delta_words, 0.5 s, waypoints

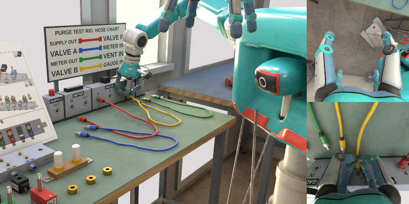R -90 346 1167, -14 98 11, -99 -13 -9, 11, tips 0 -11 120, 5 0 118, 0 14 122, -15 0 122. L 86 35 492, 0 100 0, -31 0 95, 126, tips 0 73 123, 73 0 123, 0 -73 123, -73 0 123. Base. Camera 392, 1 31 95, 100 -3 0

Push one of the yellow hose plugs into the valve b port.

R up 2 away 1 tipleft 1 open 13t500489503i516500505m500507501r494500501 L left 2 tipaway 0 B500500500
